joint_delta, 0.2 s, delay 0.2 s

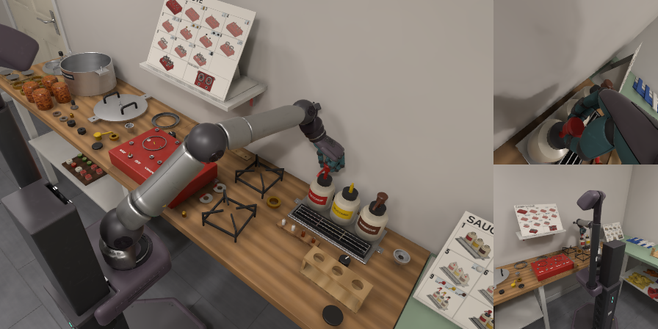R joints 32 45 25 53 130 -64 -111, 680 -304 193, 7 2 -100, 34 -94 1, 20, tips 16 28 124, 24 62 126, 6 63 125, -10 43 56, -22 42 51. Torso joints 616. Base. Camera -203 -621 942, 60 46 -65, 64 -77 5

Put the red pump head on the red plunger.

R502502498511496510508485t503522492i498487496m500491496r500500500l501500500
